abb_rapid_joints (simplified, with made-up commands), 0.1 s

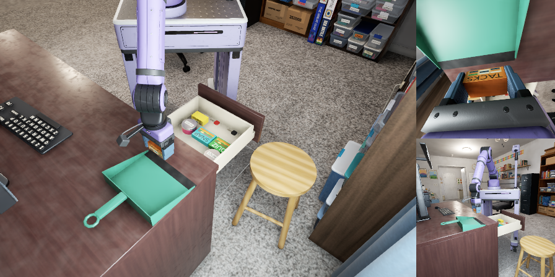R joints -3 64 -6 83 11 34 35, 931 -84 809, 0 1 -100, -70 -71 -1, 69. Camera 1496 5 1427, -69 7 -72, 8 100 2
MoveAbsJ [-2.7,63.8,-6.2,83.0,10.9,33.6,35.4], v10, fine, tool0;
g_MoveTo 68.8;

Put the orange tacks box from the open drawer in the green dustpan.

MoveAbsJ [-0.8,68.2,-6.8,72.2,10.6,40.0,35.2], v500, fine, tool0;
g_MoveTo 65.5;
